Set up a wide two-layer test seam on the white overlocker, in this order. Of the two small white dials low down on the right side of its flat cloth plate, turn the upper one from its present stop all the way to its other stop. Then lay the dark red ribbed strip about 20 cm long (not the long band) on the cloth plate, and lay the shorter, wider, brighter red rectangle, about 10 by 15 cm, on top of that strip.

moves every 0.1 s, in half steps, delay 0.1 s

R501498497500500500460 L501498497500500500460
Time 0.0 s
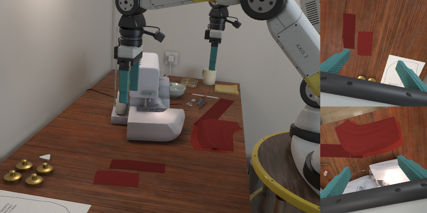C520 R559589634500600500482500402110e621490578 L480587516500600500482500402110e560506481

R495506503500498504460 L505504502500504500460
R483516510501496511460 L512514507500512500460
R465532521502494519500 L522526518500524500500
R447546529503490525460 L531538528500536500460
R440556537504488531460 L537548536500544500460
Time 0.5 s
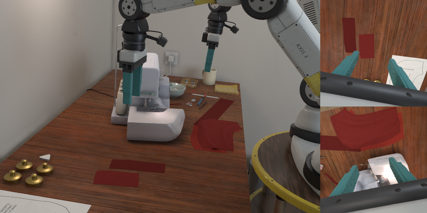C520 R551596638488599500487499401065e619492583 L484593521500600500465500406070e561506482

R434560539504486533460 L540554539500550500460
R434562538504486533460 L543556540500552500475
R432566534504488533476 L543558540502552499500
R441570525503492525500 L540558539502552499500
R449572515503494516500 L540556539503550501500
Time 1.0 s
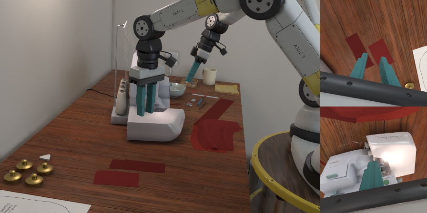C520 R534615648461592500498499400000e614502598 L495609532501600500425500434030e561507484

R462562504 L543556540501550502500
R476544500 L543556540500552500500
R488524497501500502500 L543556540500552500500
R496508497 L540556539500550500500
L539552537502548499500
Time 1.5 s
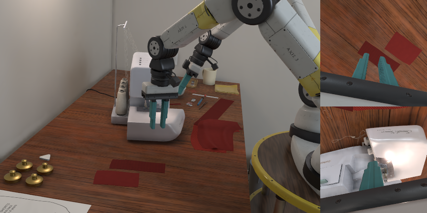C520 R527626649458591500500500400000e609508605 L506625544500600499403500477025e558511489

L536548534502544499500
R501498497 L530538526500536500500
L522526518501524502500
L511514508501512502500
L505504502
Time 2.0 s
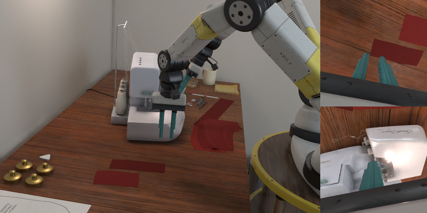C520 R527626649458591500500500400000e609508605 L512635550500600500400500506025e555515493

hold
L501498497502500499500
hold
L501498497500500500500
hold
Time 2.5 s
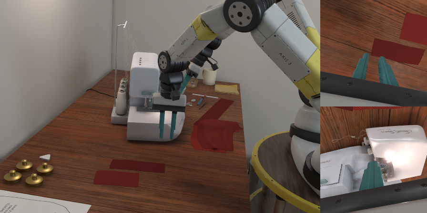C520 R527626649458591500500500400000e609508605 L513635551500600500400500507025e555515493

hold
R503496496
hold
R503496496
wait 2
R496514502 L499516498
R490532507501498502500 L497536499
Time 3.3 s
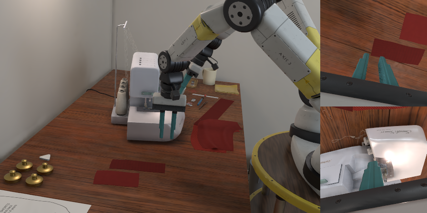C520 R527626649458591500500500400000e609509605 L512635551500600500400500507025e554516493

R484550512 L494562501
R483556515501498502500 L492580502
R485552509499498503500 L492588502
R488540508 L494584501
R488528503501500502500 L493568499
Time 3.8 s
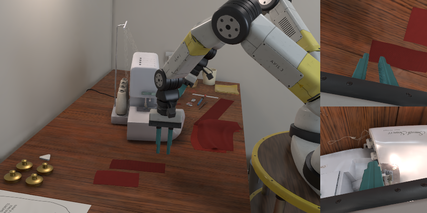C520 R523640652457590499501499400000e605519613 L510655551501600500400501507025e547528500

R490522498 L496548500501498502500
R492520497 L499532498
R495520498 L502522499500500500494
R499514498 L501512497
R504516498 L502506499500500500490
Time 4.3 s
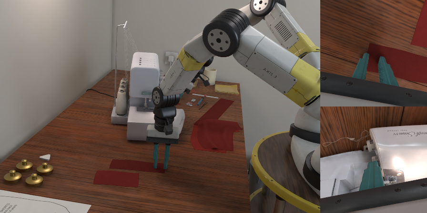C520 R520645652456590499502500400000e603523615 L509666552500600500400500506025e545534502

R508520498 L504506498500500500492
R514524498 L504504498500500500493
R519526498 L503504496500500500495
R517524499
R517524499
